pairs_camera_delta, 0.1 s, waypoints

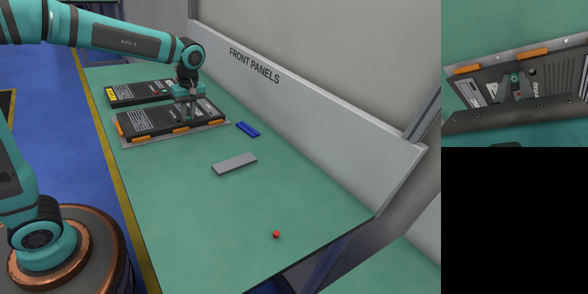R -117 -112 928, -8 79 61, -87 24 -43, 19. Camera 525, 8 -79 -61

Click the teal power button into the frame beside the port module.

position x=+1 y=-1 z=+0 rotation rx=+0.0 ry=+0.1 rz=+0.2 grip=-19
